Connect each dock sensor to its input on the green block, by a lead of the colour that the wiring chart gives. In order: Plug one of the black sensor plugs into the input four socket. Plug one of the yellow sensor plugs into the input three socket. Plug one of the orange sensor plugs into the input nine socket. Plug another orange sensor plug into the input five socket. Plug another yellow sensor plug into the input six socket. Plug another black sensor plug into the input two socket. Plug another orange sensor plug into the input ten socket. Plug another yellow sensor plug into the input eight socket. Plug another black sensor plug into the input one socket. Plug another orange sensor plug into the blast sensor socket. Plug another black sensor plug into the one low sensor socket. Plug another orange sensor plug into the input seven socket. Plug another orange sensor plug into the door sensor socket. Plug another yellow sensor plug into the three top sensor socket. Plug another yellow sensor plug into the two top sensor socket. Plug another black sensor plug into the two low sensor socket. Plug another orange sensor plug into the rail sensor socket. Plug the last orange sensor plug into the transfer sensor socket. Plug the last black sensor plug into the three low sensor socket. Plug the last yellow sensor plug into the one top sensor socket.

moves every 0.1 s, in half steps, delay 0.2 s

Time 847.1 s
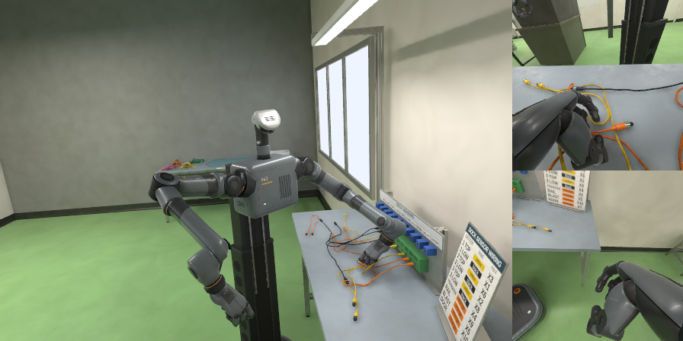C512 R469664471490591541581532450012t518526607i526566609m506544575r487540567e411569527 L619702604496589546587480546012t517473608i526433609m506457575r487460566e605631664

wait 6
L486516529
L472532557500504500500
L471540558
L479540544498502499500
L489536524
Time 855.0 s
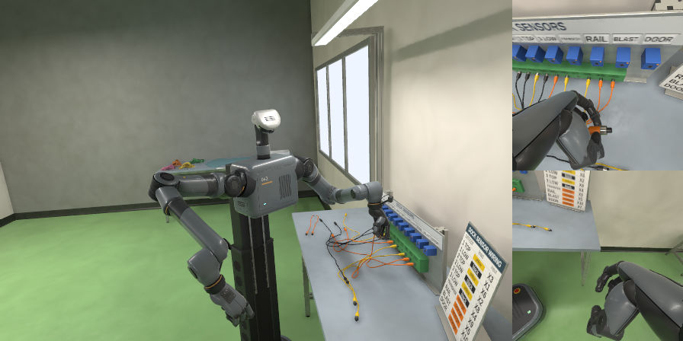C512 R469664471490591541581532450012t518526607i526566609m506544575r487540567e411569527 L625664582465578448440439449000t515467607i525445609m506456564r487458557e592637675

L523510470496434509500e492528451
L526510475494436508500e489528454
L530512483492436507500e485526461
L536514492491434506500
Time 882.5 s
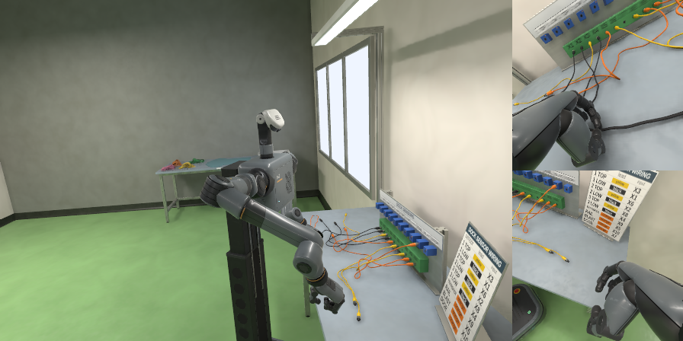C512 R539664475473591532594532490012t518526607i526566609m506544575r487540567e462569499 L564711672499599486402496483000t518463607i524449609m506456566r487458559e539600737

Lt500506500i501492500m500500505r500501504
hold
hold
Lr500500501
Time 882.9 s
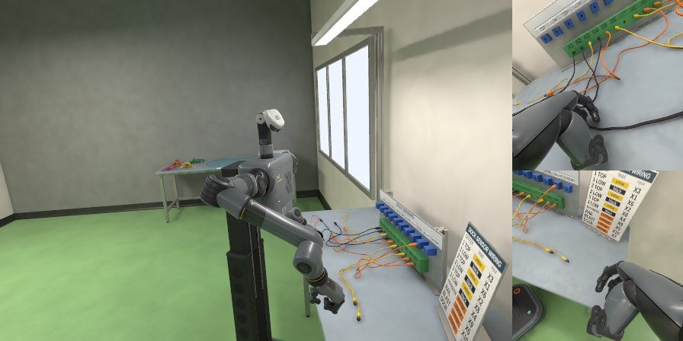C512 R539664475473591532594532490012t518526607i526566609m506544575r487540567e462569499 L564711672499599486402496483012t517473608i526434609m506456575r487459566e539600737

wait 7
L499498498
L500484487495498503500
L499470471488494504500
L500464451482490505500
L500466433477488507500
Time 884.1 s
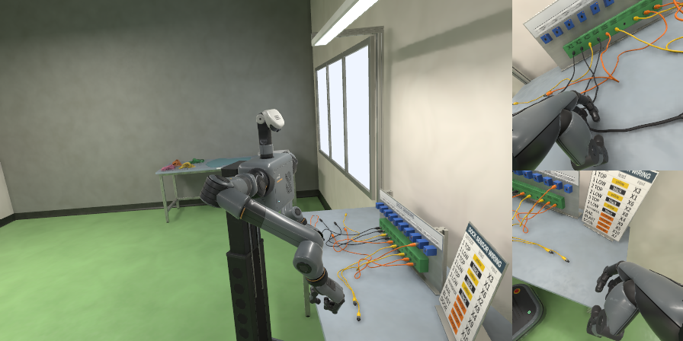C512 R539664475473591532594532490012t518526607i526566609m506544575r487540567e462569499 L564708670498599484402495482012t517473607i526434609m506456575r487459567e540599737

L500478420475488508500
L501490412474488506500e478556487
L499498418474488506500e478560482
L499500431478490505500e480552483
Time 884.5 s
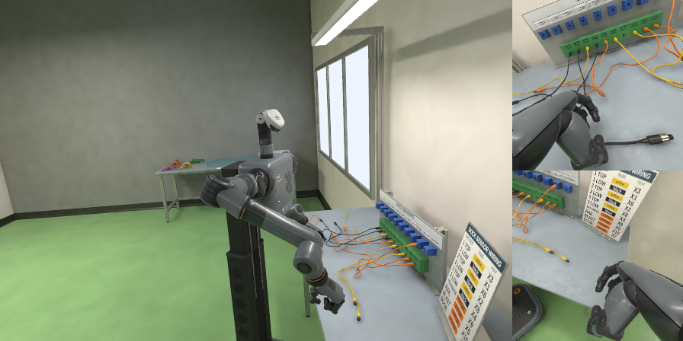C512 R539664475473591532594532490012t518526607i526566609m506544575r487540567e462569499 L564703654495594467404486475012t517473607i526434609m506456575r487459567e538602737

L500500460487494502500e487532488
L500500487e497512495
hold
hold
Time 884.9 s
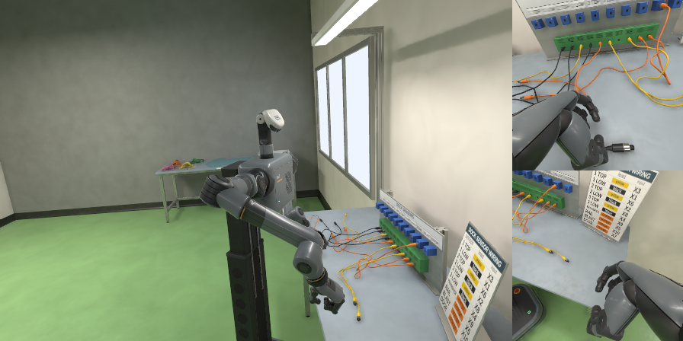C512 R539664475473591532594532490012t518526607i526566609m506544575r487540567e462569499 L564702642495589455406480471012t517473607i526434609m506456575r487459567e533613734

hold
hold
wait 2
L499500503
hold
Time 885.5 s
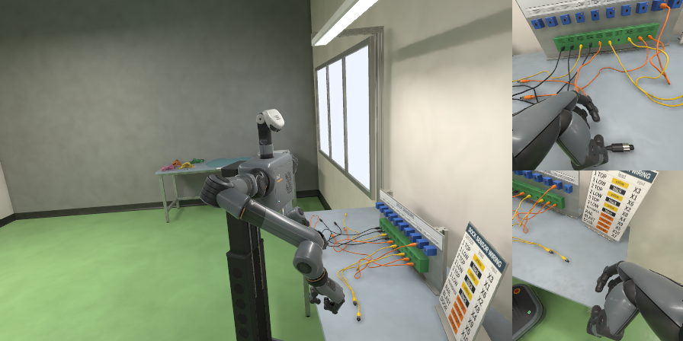C512 R539664475473591532594532490012t518526607i526566609m506544575r487540567e462569499 L564702642495589455406480471012t517473607i526434609m506456575r487459567e534613733

hold
hold
L492500502500512500500
L481500503500524500500
L475500504500526500500
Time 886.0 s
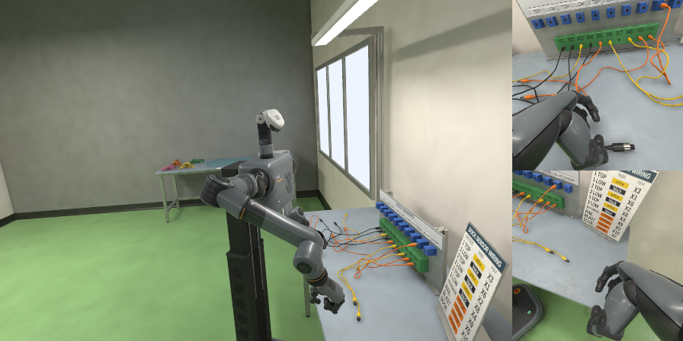C512 R539664475473591532594532490012t518526607i526566609m506544575r487540567e462569499 L564702642495589455406480471012t517473607i526434609m506456575r487459567e534613734

L473500505500520500500
L482500505500512500500
hold
hold
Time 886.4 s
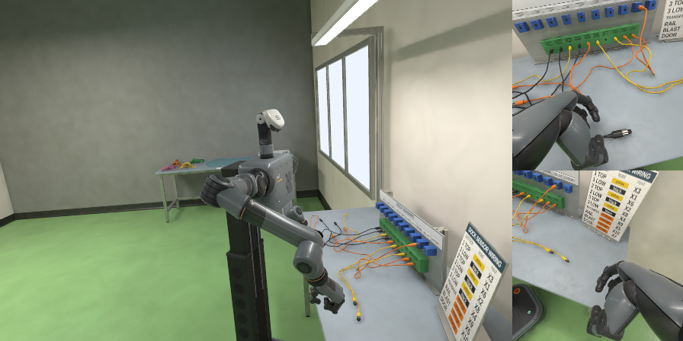C512 R539664475473591532594532490012t518526607i526566609m506544575r487540567e462569499 L559702643488589457403481487012t517473607i526434609m506456575r487459567e536608735

hold
hold
L503514479500502500500
L503530461500504500500
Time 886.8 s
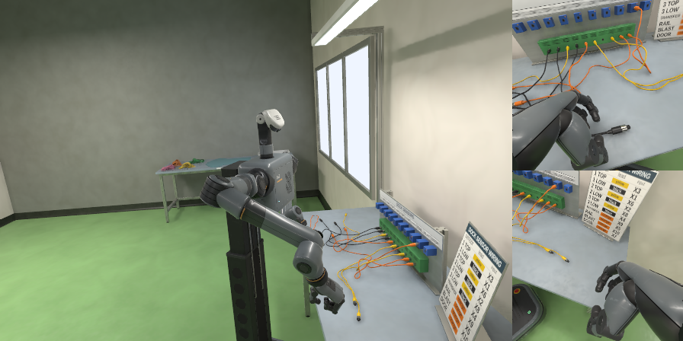C512 R539664475473591532594532490012t518526607i526566609m506544575r487540567e462569499 L558702643487589457403480489012t517473607i526434609m506456575r487459567e537607735

L502536459500504500500
L501536470500504500500e500546478
L504532485
L503526496
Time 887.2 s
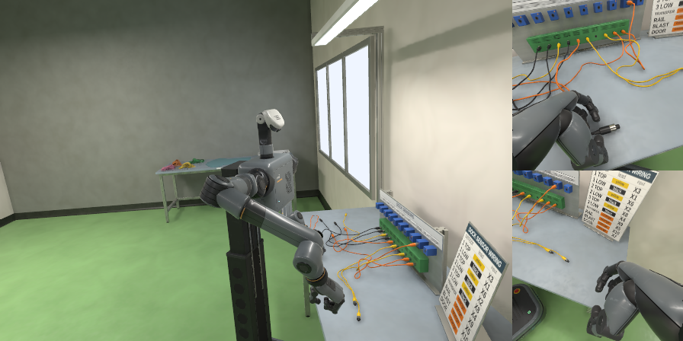C512 R539664475473591532594532490012t518526607i526566609m506544575r487540567e462569499 L558709636486589457402481491012t517473607i526434609m506456575r487459567e535617732

L500516500
hold
Li500499502
hold
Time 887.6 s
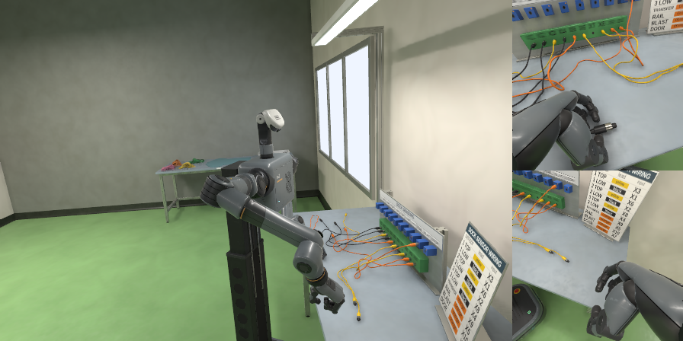C512 R539664475473591532594532490012t518526607i526566609m506544575r487540567e462569499 L559713635486589457402481492011t517473607i526435607m506456575r487459567e535621730

Lt500497500i500501502
L496502502499502503500t500495500i500503501
L496500502i500503501
L498502501501502502500i500504501
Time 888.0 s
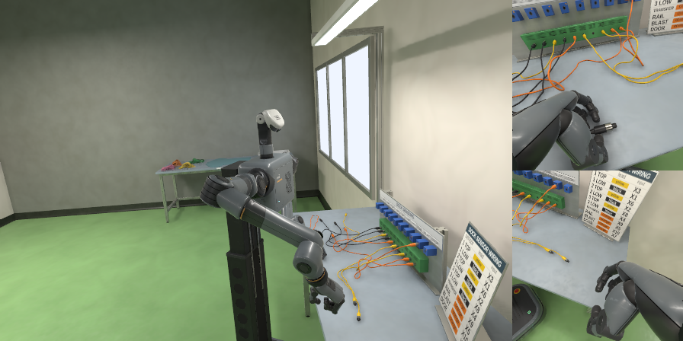C512 R539664475473591532594532490012t518526607i526566609m506544575r487540567e462569499 L559713635486589457402481492010t518472607i526436608m506456575r487459567e535621730

Lt500498500i500504501
Li500504501
Lt500498500i500504500
Lt500499499i500502499
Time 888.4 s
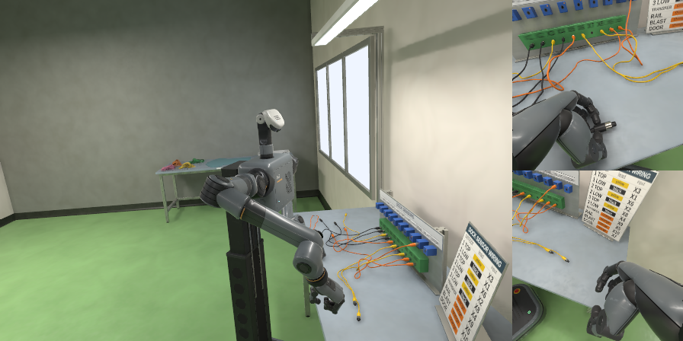C512 R539664475473591532594532490012t518526607i526566609m506544575r487540567e462569499 L559713635485589457402481493003t518468608i525441609m506456575r487459567e535621730

Lt501493497i500506497m500500497r500500497
Lt501488495i499510495
L501498502t501488495i499511495m500500497r500500497
L512482510i499511494m500500497r500500497
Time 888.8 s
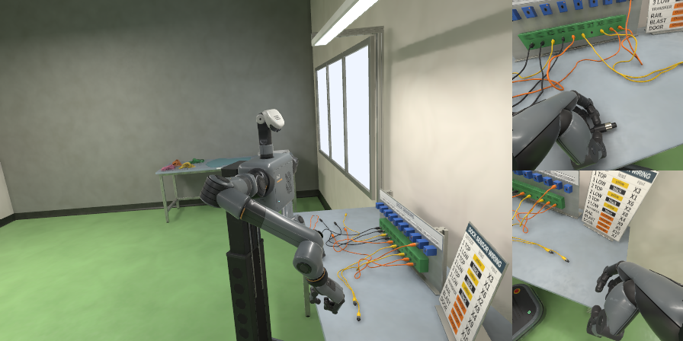C512 R539664475473591532594532490012t518526607i526566609m506544575r487540567e462569499 L559713635485589457402480493001t517467607i525443608m506456573r487459565e535621730

L527462518500496500500i499509495m500500497r500500497
L541452528500482504500t503494498i500506497m500500497r500500497e523456520
L554452540502466508500t503495498m500500497r500500497e522454518
L568462551503456510500t503494498m500500497
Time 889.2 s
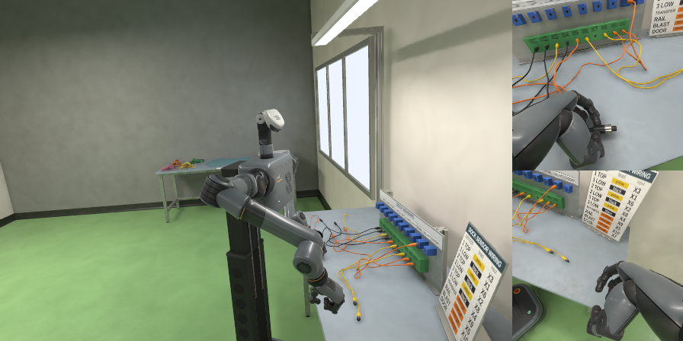C512 R539664475473591532594532490012t518526607i526566609m506544575r487540567e462569499 L563707638486589457403480490000t515466607i525444609m506456569r487459561e537617732

L578474557504452512500t502492497i499507496m500500497r500499497
L584482560502450513500t502491496i499509495m500500497e527464509
L587484561502450513500t502490496i499510495m500499498e528468506
L587478561499450512500t503489495i499511494m500499498r500499499e505476506
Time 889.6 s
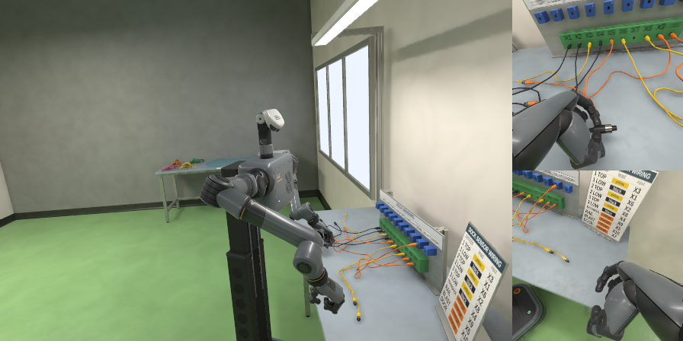C512 R539664475473591532594532490012t518526607i526566609m506544575r487540567e462569499 L578700649493589455413472459000t516466607i525444609m506456566r487459558e542607735

L583470561499450512500t503487494i499512493e496478506
L579460559497450513500t504487494e488486504
L576452558496450511500e491484505
L573446555496450511500e486498503
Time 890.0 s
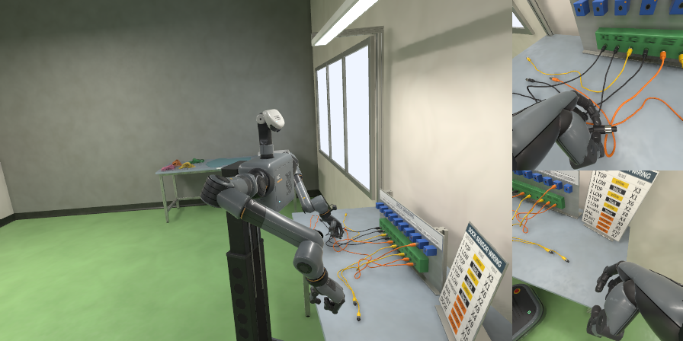C512 R539664475473591532594532490012t518526607i526566609m506544575r487540567e462569499 L597695662502588453437464431000t515466607i525444609m506455563r486458557e545601736

L571440552495450512500e481518498
L571436552494450510500e490516498
L570434550493450508500e505512497
L573438546490448507500e519518493
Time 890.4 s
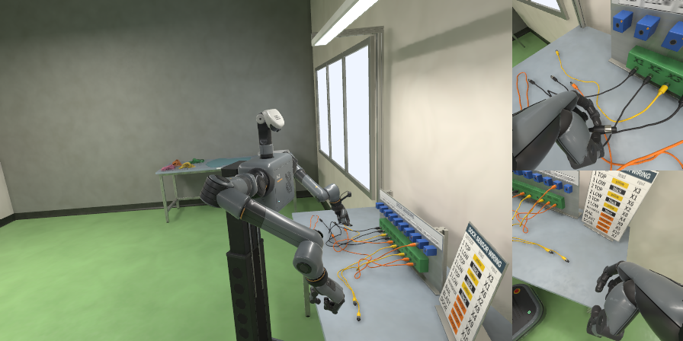C512 R539664475473591532594532490012t518526607i526566609m506544575r487540567e462569499 L613682673512586451470456415000t515466607i525444609m506455563r486457557e541600737

L580446543490448507500e534520492
L588464532490452507500e556516487
L591484521489454505500
L581502510492462502500
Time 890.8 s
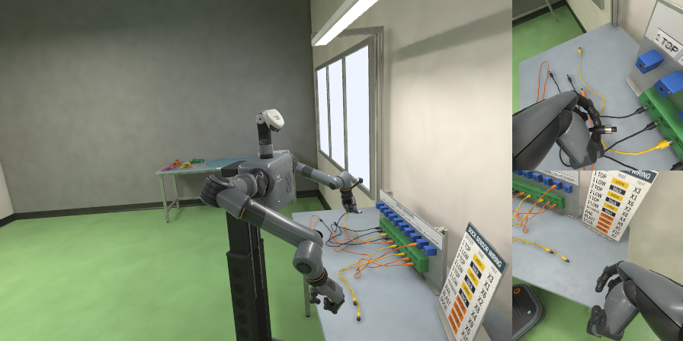C512 R538664475473591532594532490012t518526607i526566609m506544575r487540567e462569499 L630670683526584452506449414000t515466607i525444609m506455563r486457557e545604736

L568510501494472501500
L551508499498484501500
L536502500
L519500502499500498500t504489495i499510494
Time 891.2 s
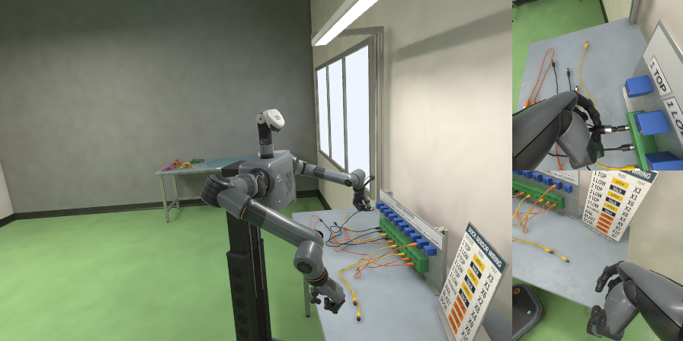C512 R539664475473591532594532490012t518526607i526566609m506544575r487540567e462569499 L647671685536582455528445421000t515466607i525444609m506455563r486457557e558608731

L507500501t503493497i499507496
L500500500t503494498i499506497
hold
hold
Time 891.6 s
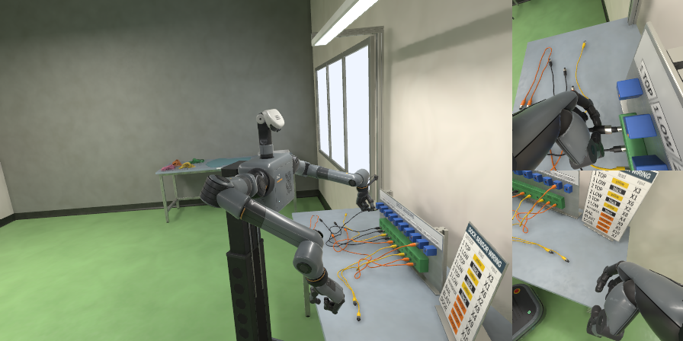C512 R539664475473591532594532490012t518526607i526566609m506544575r487540567e462569499 L651671685537582456529445422000t515466607i525444609m506455563r486457557e563609729

hold
L508502498500492504500
L514504497500484509500
L517502498501488506500
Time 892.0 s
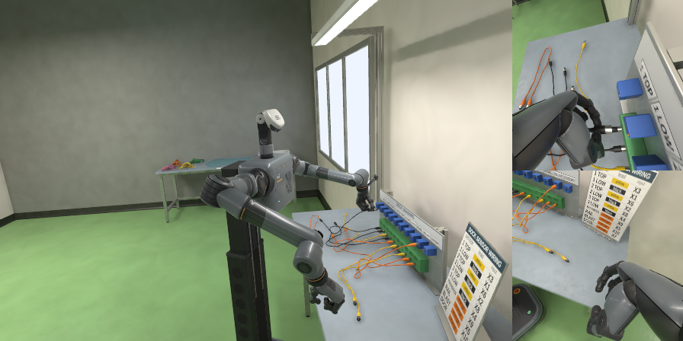C512 R539664475473591532594532490012t518526607i526566609m506544575r487540567e462569499 L651671685537582456529445422000t515466608i525444609m506455563r486457557e562609729

L515500499
L513500500
L512500501
hold
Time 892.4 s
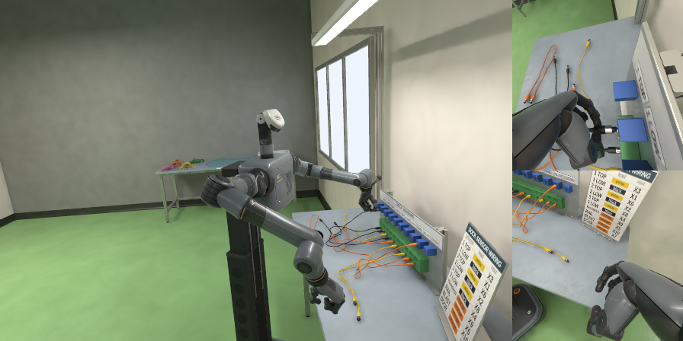C512 R539664475473591532594532490012t518526607i526566609m506544575r487540567e462569499 L655671684537583459537446424000t515466608i525444609m506455563r486457557e567610727

Lt503493497i499507496
L506500499t503491496i499509495
Lt504490496
L504500500t504488495i499511493
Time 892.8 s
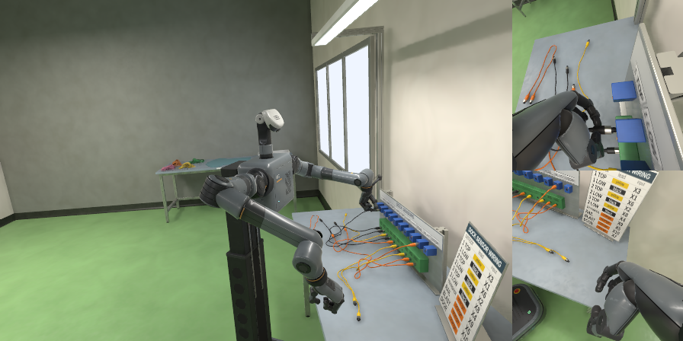C512 R538664475473591532594532490012t518526607i526566609m506544575r487540567e462569499 L655671685537583459537446424000t515466607i525444609m506455563r486457557e568611726

L496500500t505487494i499512492
L485500501
L478500500t504489495i499511494
L478498500t504493497i500507496e485492510
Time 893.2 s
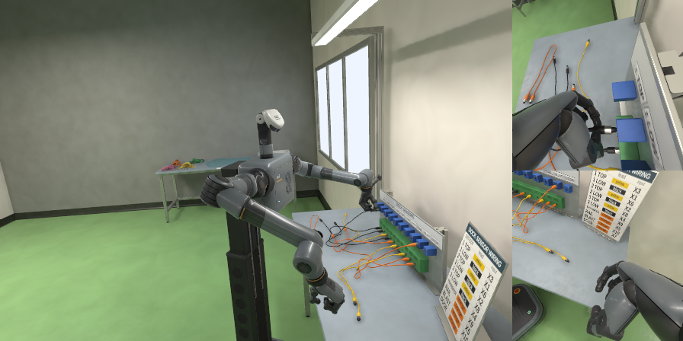C512 R539664475473591532594532490012t518526607i526566609m506544575r487540567e462569499 L655671684537583459537446424000t515466607i525444609m506455563r486457557e568611726

Lt503494498i499506497e494492505
L500500500
L505502502
R503500501
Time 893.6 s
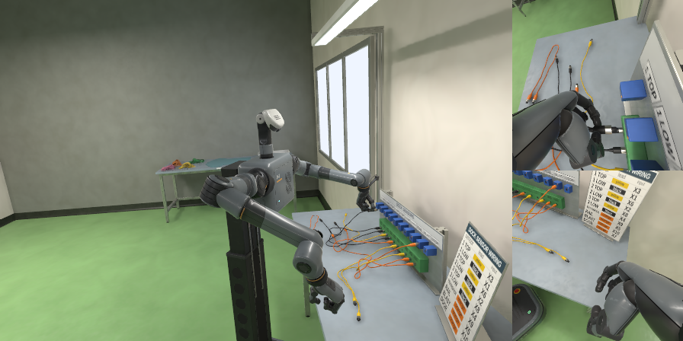C512 R538664475473591532594532490012t518526607i526566609m506544575r487540567e462569499 L651671685537583459536446424000t515466608i525444609m506455563r486457557e565609728

hold
hold
hold
hold
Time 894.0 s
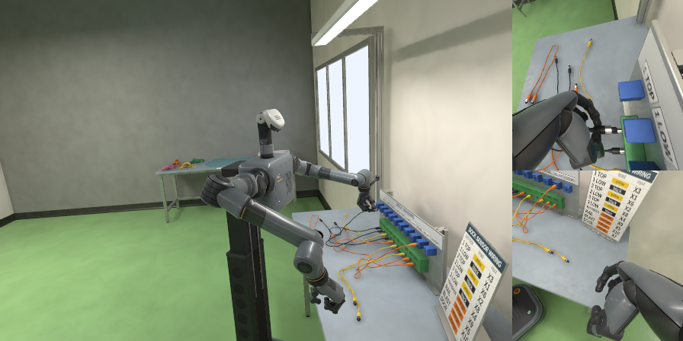C512 R539664475473591532594532490012t518526607i526566609m506544575r487540567e462569499 L652671685537583459537446424000t515466608i525444609m506455563r486457557e565609728

R499500498 L501500497
hold
L499500498
hold
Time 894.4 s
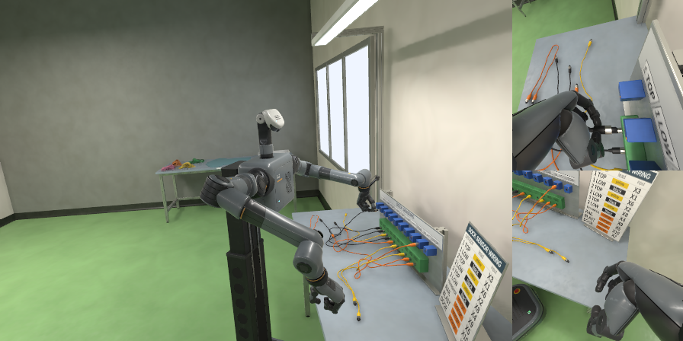C512 R539664475473591532594532490012t518526607i526566609m506544575r487540567e462569499 L652671685537583459537446424000t515466608i525444609m506455563r486457557e565609728

hold
L500498500
hold
hold
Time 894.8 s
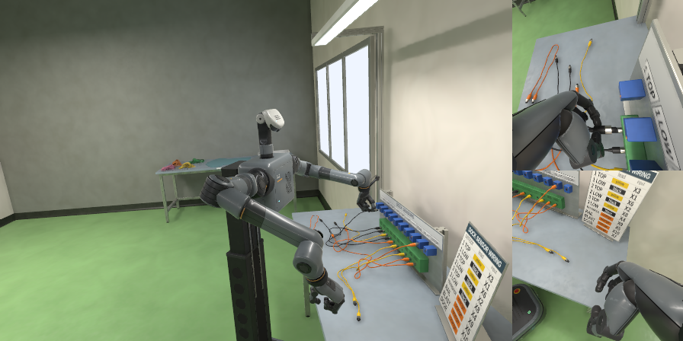C512 R539664475473591532594532490012t518526607i526566609m506544575r487540567e462569499 L652671684537583459537446424000t515466608i525444609m506455563r486457557e565609728

hold
hold
hold
hold
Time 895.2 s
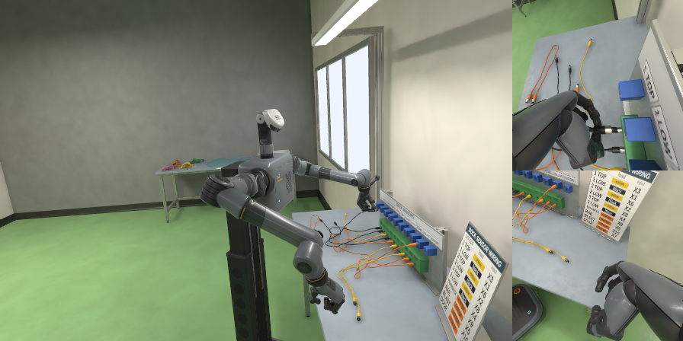C512 R539664475473591532594532490012t518526607i526566609m506544575r487540567e462569499 L652671684537583459537446424000t515466608i525444609m506455563r486457557e565609728

hold
hold
hold
hold
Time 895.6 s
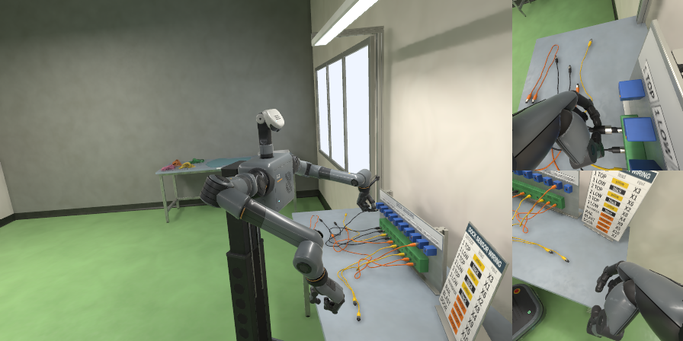C512 R539664475473591532594532490012t518526607i526566609m506544575r487540567e462569499 L652671684537583459537446424000t515466608i525444609m506455563r486457557e565609728

hold
hold
hold
hold
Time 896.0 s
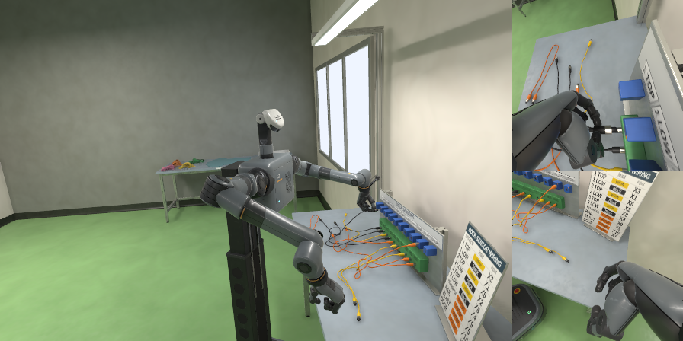C512 R539664475473591532594532490012t518526607i526566609m506544575r487540567e462569499 L652671684537583459537446424000t515466608i525444609m506455563r486457557e565609728

hold
hold
hold
hold
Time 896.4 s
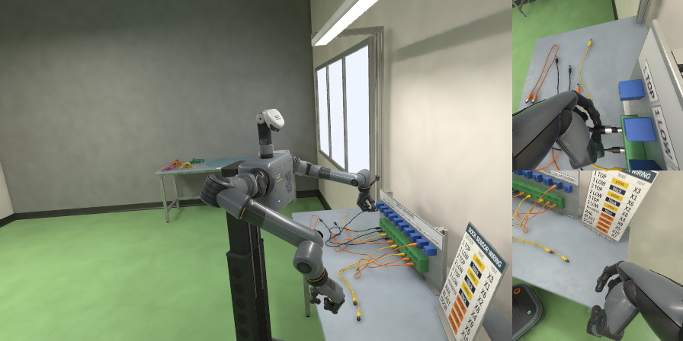C512 R539664475473591532594532490012t518526607i526566609m506544575r487540567e462569499 L652671684537583459537446424000t515466608i525444609m506455563r486457557e565609728

hold
hold
L505500502
L511500504
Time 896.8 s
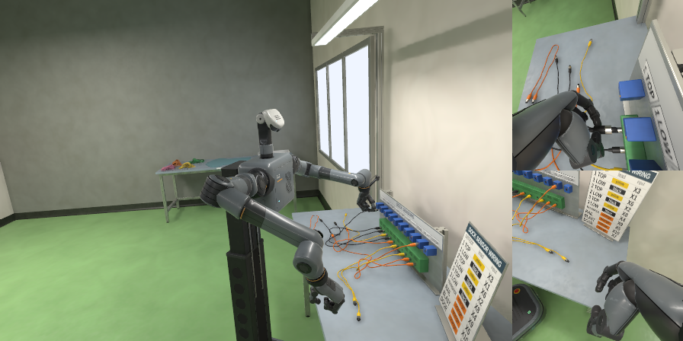C512 R539664475473591532594532490012t518526607i526566609m506544575r487540567e462569499 L652671684537583459537446424000t515466608i525444609m506455563r486457557e565609728

L514498502
L514498502
L513500500
L513500500
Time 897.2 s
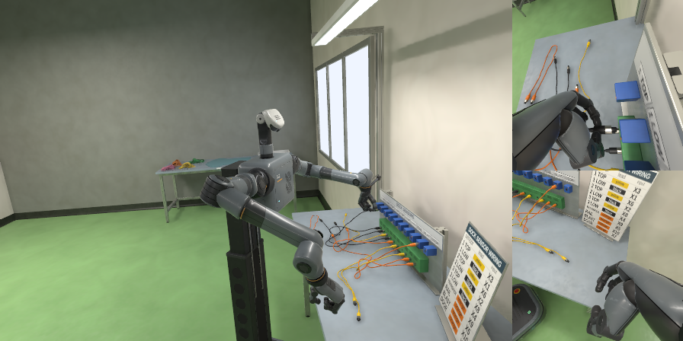C512 R539664475473591532594532490012t518526607i526566609m506544575r487540567e462569499 L654671685537583459537446424000t515466608i525444609m506455563r486457557e567610727

hold
Lt504492497i500508496
Lt504491496i499509495
Lt504490495i499510494
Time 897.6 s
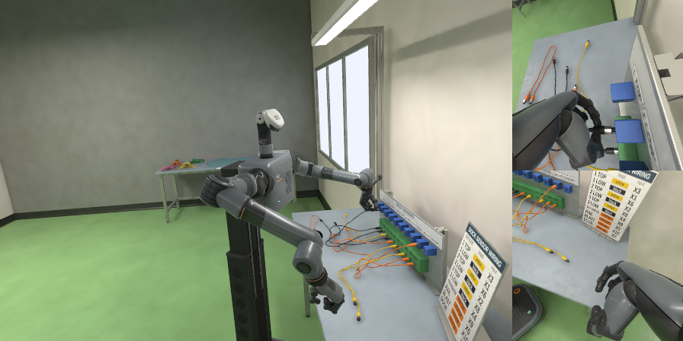C512 R538664475473591532594532490012t518526607i526566609m506544575r487540567e462569499 L656671685537583459537446424000t515466608i525444609m506455563r486457557e568610726

Lt504489495i499511493
Lt504488495i499512493
Lt505487494i499513492
hold
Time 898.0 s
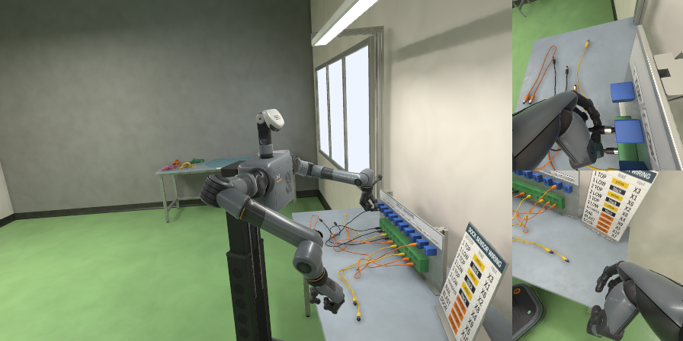C512 R538664475473591532594532490012t518526607i526566609m506544575r487540567e462569499 L656671685537583459537446424000t514466607i525444609m506455563r486457557e568610726

hold
hold
hold
hold
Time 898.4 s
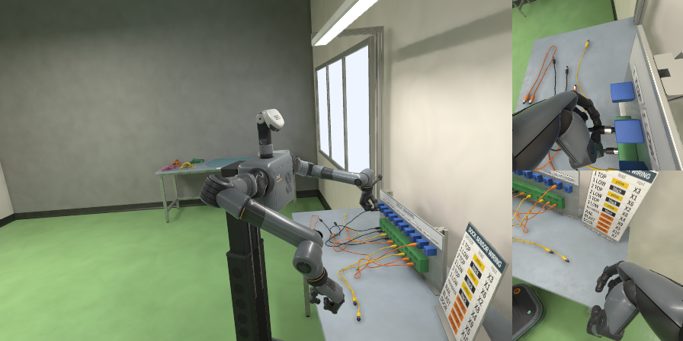C512 R538664475473591532594532490012t518526607i526566609m506544575r487540567e462569499 L656671685537583459537446424000t514466607i525444609m506455563r486457557e568610726

hold
hold
hold
hold
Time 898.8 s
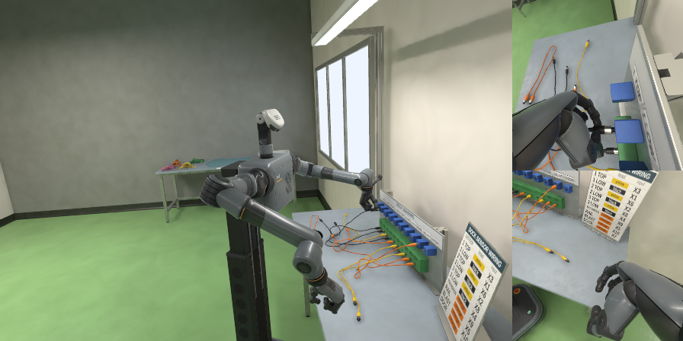C512 R538664475473591532594532490012t518526607i526566609m506544575r487540567e462569499 L656671685537583459537446424000t514466607i525444609m506455563r486457557e568610726

hold
hold
hold
hold
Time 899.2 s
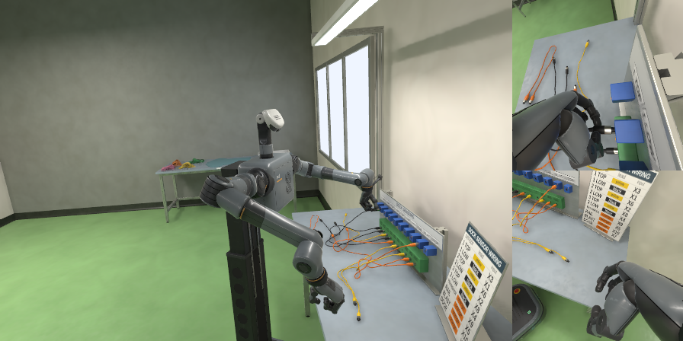C512 R538664475473591532594532490012t518526607i526566609m506544575r487540567e462569499 L656671685537583459537446424000t514466607i525444609m506455563r486457557e568610726

hold
hold
hold
L505498497499500494500t506485493i499515491
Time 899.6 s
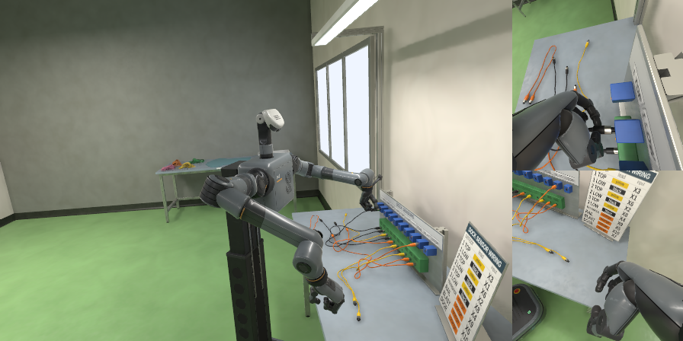C512 R538664475473591532594532490012t518526607i526566609m506544575r487540567e462569499 L656671685537583459537446424000t514466607i525444609m506455563r486457557e568610726

L506496495499500489500t507479488i499520485m500500501
L508492494500500487500t507478487i499521484
L512490492499500485500
L517490489500500482500
